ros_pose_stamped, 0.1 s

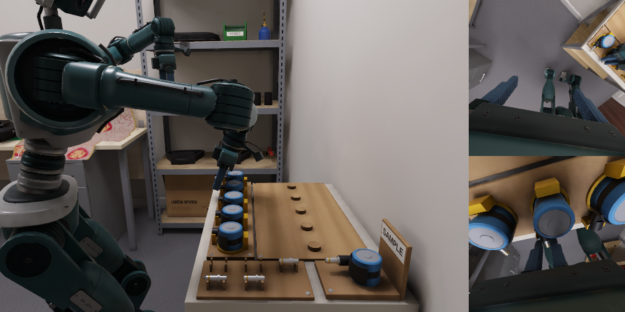R 402 -60 40, -34 16 -93, -42 -91 0, 17. L 331 217 301, 0 0 -100, 0 -100 0, 110. Base. Camera 104 -907 387, 37 89 -28, 92 -39 -2
right_pose: {position: {x: 0.4017, y: -0.0604, z: 0.0399}, orientation: {x: -0.959, y: 0.209, z: 0.187, w: 0.043}}
right_gripper: {position: 0.0174}
left_pose: {position: {x: 0.3306, y: 0.2171, z: 0.3010}, orientation: {x: 1.000, y: 0.000, z: 0.000, w: 0.000}}
left_gripper: {position: 0.1100}
base: {forward: 0.0000, left: 0.0000, turn_left: 0.000}

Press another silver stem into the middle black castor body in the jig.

right_pose: {position: {x: 0.4017, y: -0.0604, z: 0.0409}, orientation: {x: -0.959, y: 0.210, z: 0.187, w: 0.043}}
right_gripper: {position: 0.0244}
base: {forward: 0.0002, left: -0.0001, turn_left: 0.000}
